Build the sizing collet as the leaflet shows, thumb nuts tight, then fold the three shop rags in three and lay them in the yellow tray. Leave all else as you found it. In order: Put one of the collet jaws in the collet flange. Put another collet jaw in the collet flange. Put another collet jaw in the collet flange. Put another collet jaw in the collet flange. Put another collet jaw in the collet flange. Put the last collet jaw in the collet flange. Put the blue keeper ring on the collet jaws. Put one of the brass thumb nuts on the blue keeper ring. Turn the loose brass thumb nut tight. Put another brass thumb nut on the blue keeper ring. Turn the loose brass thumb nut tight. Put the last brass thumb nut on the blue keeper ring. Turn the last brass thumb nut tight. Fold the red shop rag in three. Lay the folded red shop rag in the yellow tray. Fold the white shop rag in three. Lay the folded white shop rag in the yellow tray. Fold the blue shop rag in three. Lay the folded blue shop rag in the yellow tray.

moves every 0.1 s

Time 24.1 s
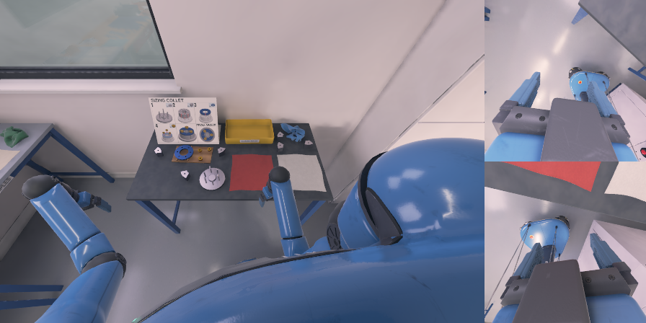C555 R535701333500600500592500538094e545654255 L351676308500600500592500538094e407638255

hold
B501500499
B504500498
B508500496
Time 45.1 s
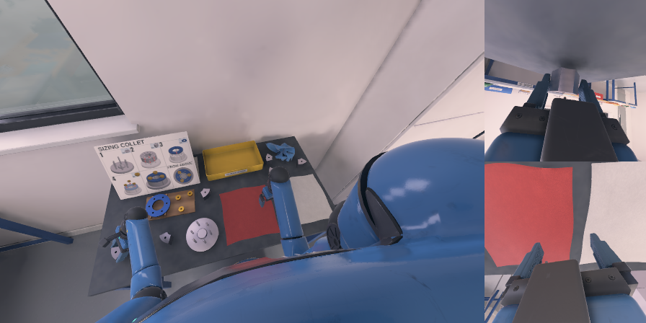C555 R535702333500600500592500538094e546654255 L365711276446571454565500424057e436653236

hold
hold
L501500500
L501501500
L501502500
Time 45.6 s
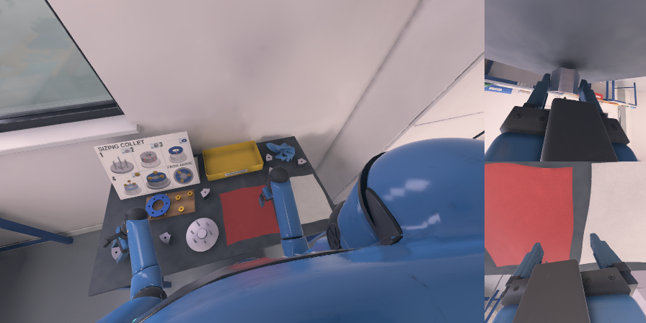C555 R535702333500600500592500538094e546654255 L365712276446571454565500424057e436653236

L501503500
L500503500
L500502500
L501502500
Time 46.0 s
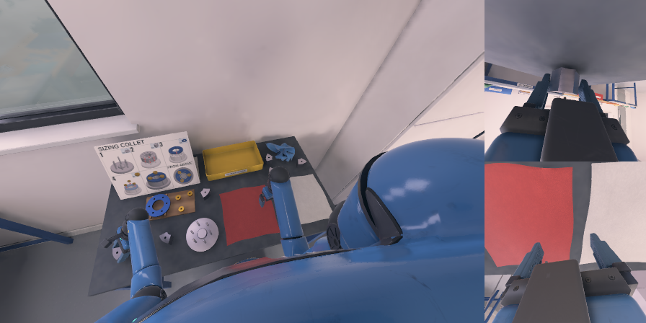C555 R535702333500600500592500538094e546654255 L365713276446571454565500424057e436652236

L501502500
L500502500
L500503500
hold
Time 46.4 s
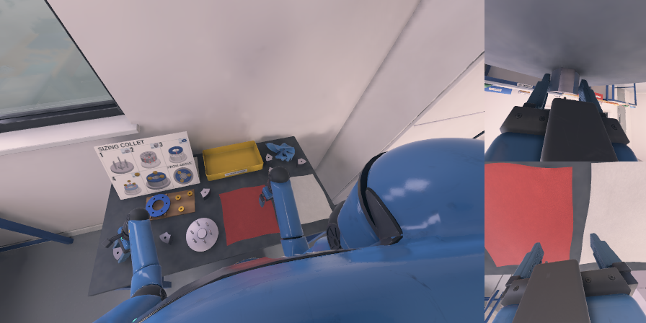C555 R534702333500600500592500538094e545654255 L365714276446570454565500424057e435652237

L500499500
hold
hold
hold
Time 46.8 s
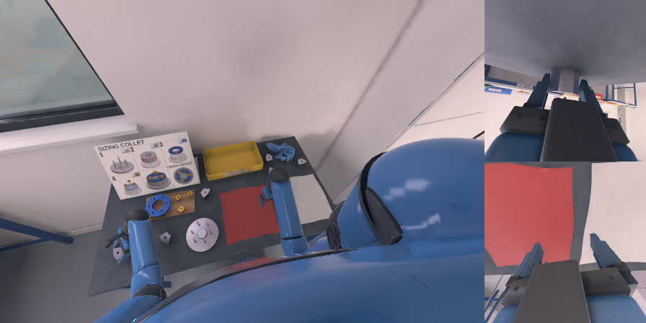C555 R535702333500600500592500538094e546654255 L365714276447571454565500424057e436652237

hold
hold
L500500500500500500515
hold
hold
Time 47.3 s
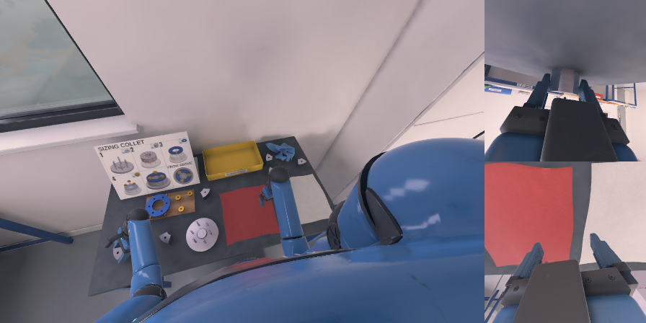C555 R535702333500600500592500538094e545654255 L365714276446571454565500424061e435652237

hold
hold
hold
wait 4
L501497499
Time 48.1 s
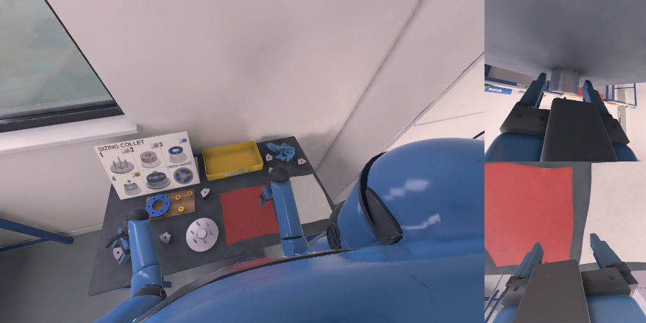C555 R535702333500600500592500538094e545654255 L365714276446571454565500424072e435652237

L501491500
L501484501
L502476500501498499500
L502475499503494498500
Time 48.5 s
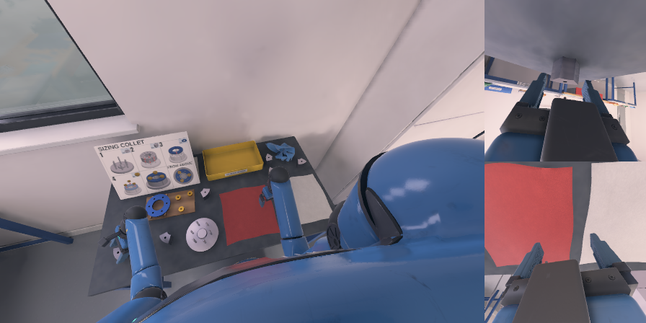C555 R535702333500600500592500538094e545654255 L366707277447572454566500425072e436653235

L501486499506490498500
L500496500508487497500
L500499500508486497500
L501499500508486497500
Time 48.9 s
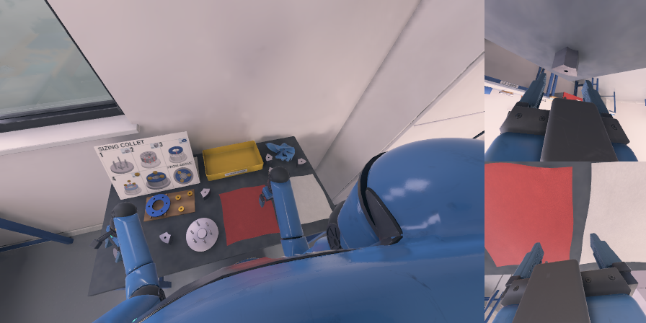C555 R535702333500600500592500538094e545654255 L366704276457578454577504436072e434652237

L501499499509486496500
L502499499509486496500
L501499499509487497500
L500499499508487497500
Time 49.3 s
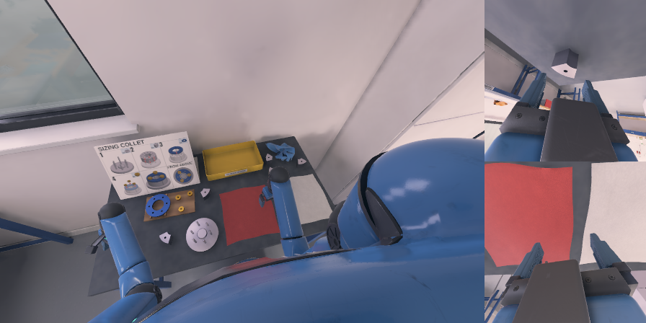C555 R535702333500600500592500538094e545654255 L367703276471586457589507455072e432652238

L500499500508486497500
L500498500508486497500
L501498500509487496500
L501499500509487496500
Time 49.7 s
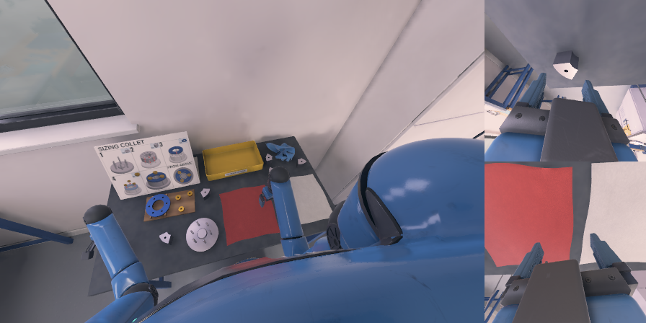C555 R535702333500600500592500538094e546654255 L367703276486593465597507478072e429651238

L501499500508486497500
L500499500508486497500
L500499500509487496500
L500499500508486497500
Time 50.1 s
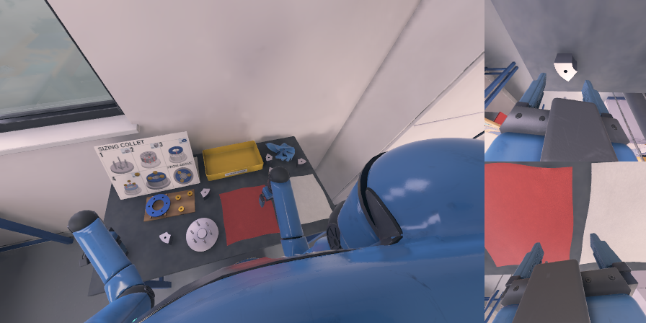C555 R535702333500600500592500538094e545654255 L367702276497597476600503500072e427651236

L500500501507486498500
L500501501507486499500
L500501501506485501500
L500501501504484502500
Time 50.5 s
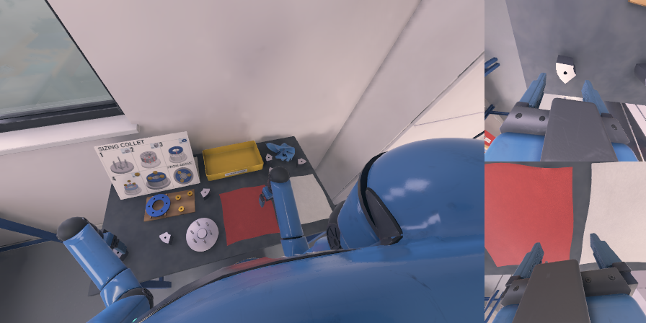C555 R535702333500600500592500538094e546654255 L367703277502599486597501523072e427651235

L500501501504484502500
L500501501505484502500
L500501501505485502500
L500502501504485502500
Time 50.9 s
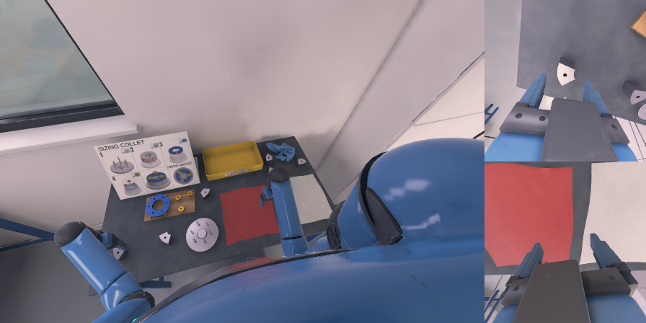C555 R535702333500600500592500538094e545654255 L367703277502600494589501546072e429652233

L500502501504484502500
L500501501504486501500
L500501500503491501500
L500501500502495501500
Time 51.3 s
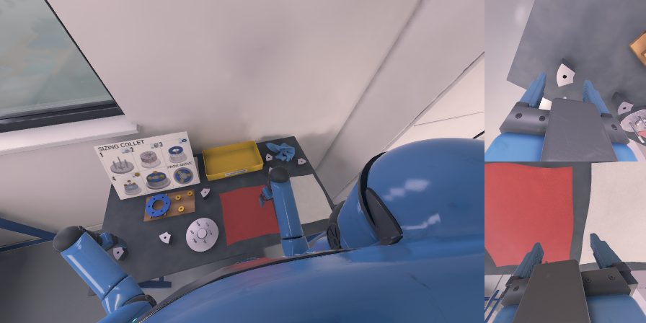C555 R535702333500600500592500538094e545654255 L367704278501600499578500562072e431653231

hold
L500500500500499500500
hold
hold
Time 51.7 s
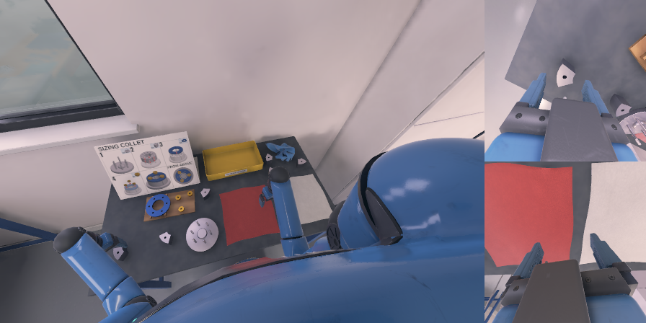C555 R535702333500600500592500538094e545654255 L367704278500600500576500565072e431653231

hold
hold
hold
L500500501
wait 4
L500502500
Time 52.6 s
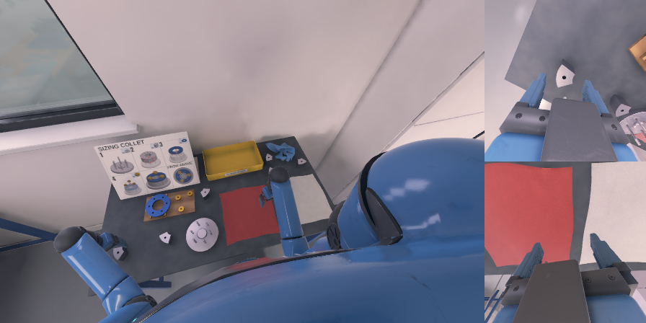C555 R535702333500600500592500538094e545654255 L367704278500600500576500565072e431653231

L500505500
L500506500
L500505500
L500505499
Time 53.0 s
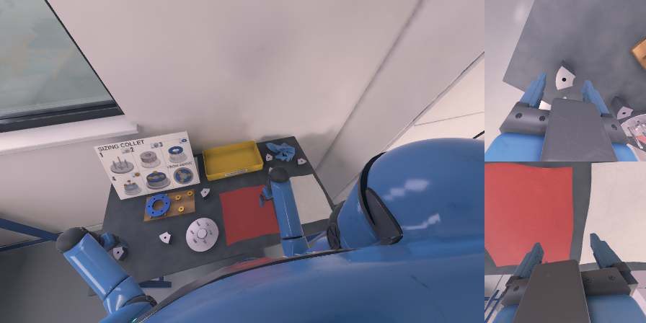C555 R535702333500600500592500538094e545654255 L367707278500600500576500565072e431653231

L500505499
L500505500
L500505500
L500505500
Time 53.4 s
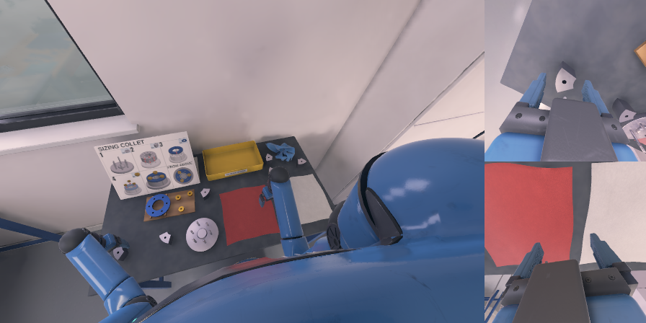C555 R535702333500600500592500538094e545654255 L366709278500600500576500565072e431653231

L501506500
L501505500
L500505500
L500505500
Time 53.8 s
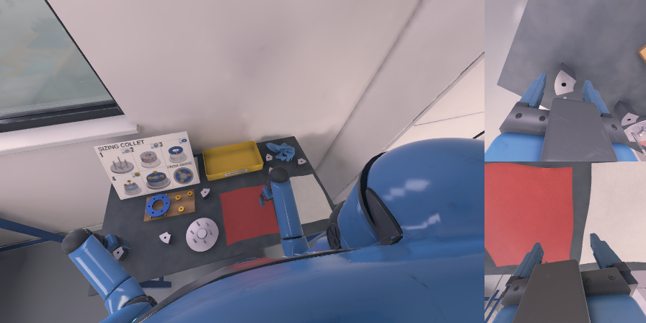C555 R535702333500600500592500538094e545654255 L367712278500600500576500565072e431653230

L500504500
hold
hold
hold
L500499500499501500460
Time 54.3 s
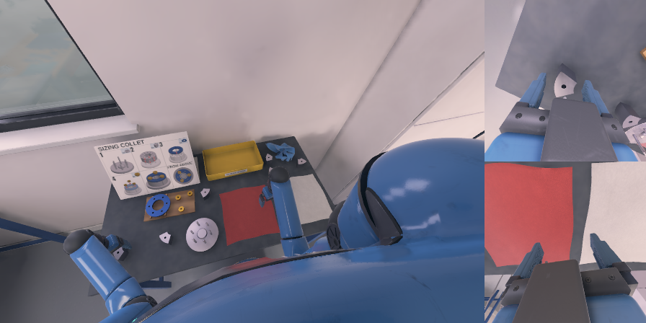C555 R535702333500600500592500538094e545654255 L367713278500600500576500565072e431653230

L500499500499501500460
L500500500500500500460
hold
L500500499500500500460
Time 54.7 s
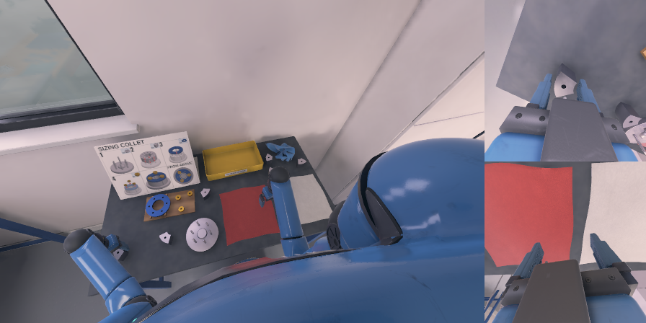C555 R535702333500600500592500538094e545654255 L367713278500600500577500564051e431653231

L500500500500500500460
L500500500500500500490
L500500500500500500490
L500500500500500500490
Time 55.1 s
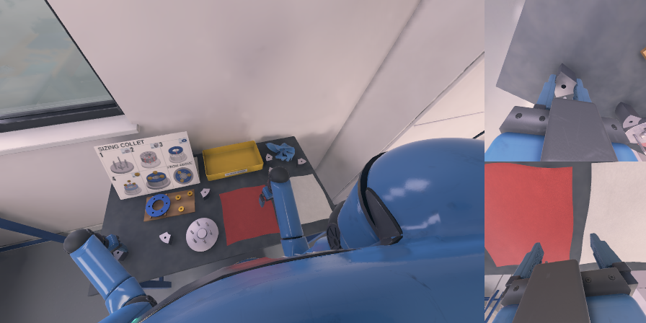C555 R535702333500600500592500538094e545654255 L367713278500600500577500564037e431653231

hold
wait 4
L502494500
L504486500
L508472501
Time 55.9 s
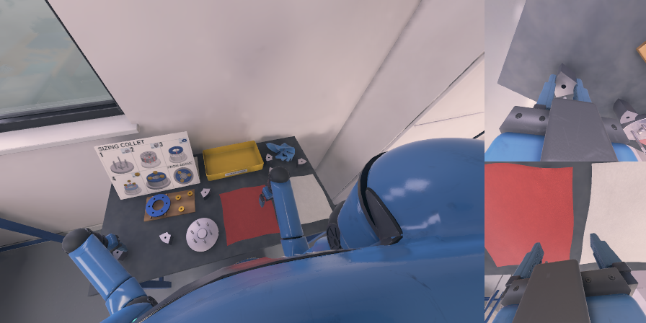C555 R535702333500600500592500538094e546654255 L368709278500600500577500564037e432653230

L513461502
L521462503500499500500
L529470504500497500500
L536480505500496500500
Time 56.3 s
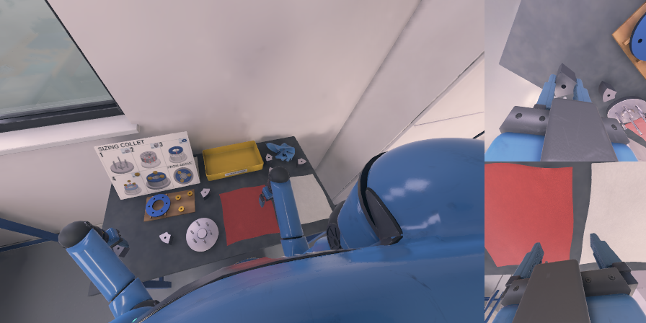C555 R535702333500600500592500538094e546654255 L377696279500600500575500566037e436654228

L541490505500495500500
L543495505500495500500
L543496505500495499500
L543496506501495499500
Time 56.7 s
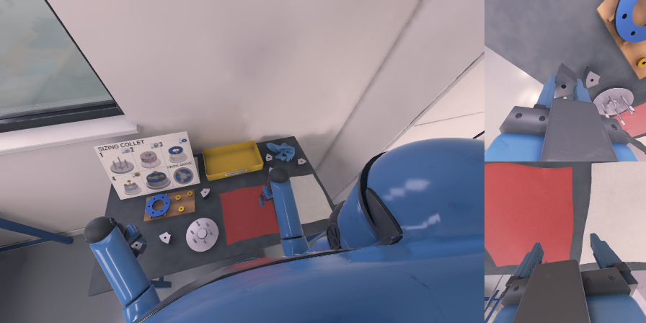C555 R535702333500600500592500538094e546654255 L398693282500600499569500572037e444654222

L543496506501494500500
L543497505500494500500
L543497505500495499500
L543496506501495499500
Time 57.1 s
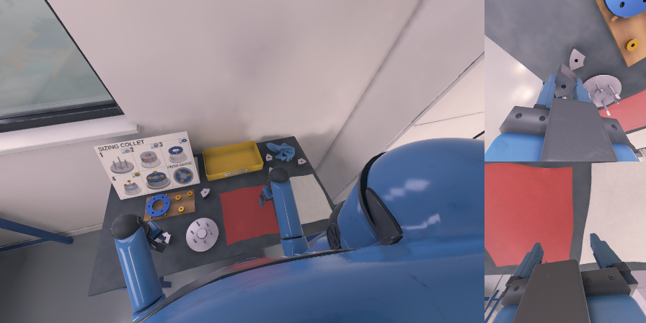C555 R535702333500600500592500538094e545654255 L417691284500600500563500578037e448654215

L543496506501495500500
L543497506500495500500
L543497506500495499500
L543497506500495499500
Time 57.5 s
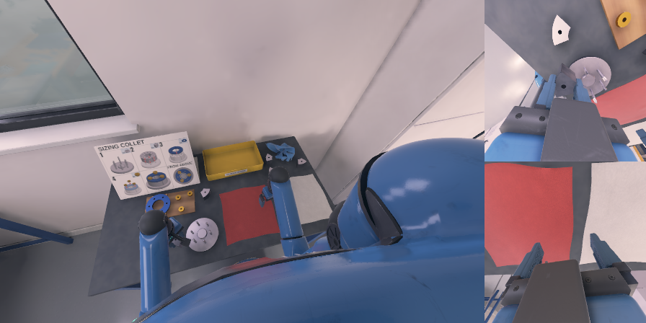C555 R535702333500600500592500538094e545654255 L436691287500600500557500582037e447654211

L541498506500496500500
L531499505
L519500503500499499500
L509500502
